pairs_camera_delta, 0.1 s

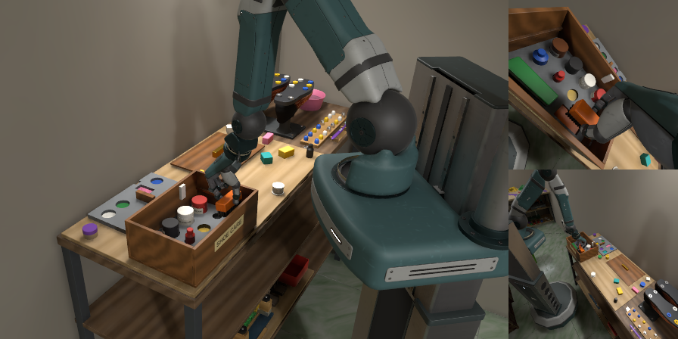R -64 74 1189, 25 84 49, -86 -4 51, 13, tips 16 28 124, 15 68 125, 7 45 63. Base. Camera 774, 4 -87 -50

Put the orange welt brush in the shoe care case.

position x=-3 y=+27 z=+15 rotation rx=+0.2 ry=+0.1 rz=+0.1 grip=-13 thumb thumb_x=+0 thumb_y=+13 thumb_z=-4 index index_x=+2 index_y=-15 index_z=-4 middle middle_x=+0 middle_y=+0 middle_z=+0 | base forward=+0 left=+0 turn_left=+0.0
